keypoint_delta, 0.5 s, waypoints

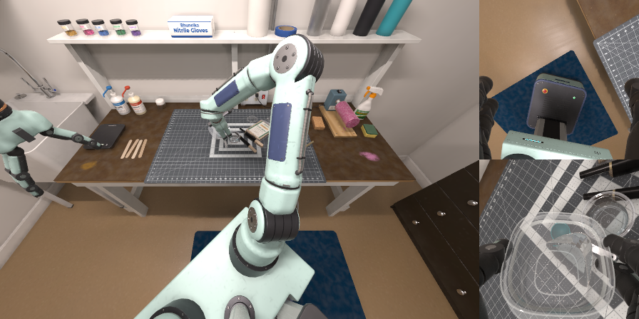R -105 609 704, 2 82 57, 53 47 -70, 105, tips 0 -67 177, 15 63 178, -15 58 178. L -519 389 281, 0 100 0, 45 0 89, 152, tips 0 92 177, 15 -91 178, -15 -91 178. Camera 1507, 0 79 61, 100 0 0

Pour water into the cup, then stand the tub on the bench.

R528491500481494490442501510t500524499i500479500m500483499 L500500500
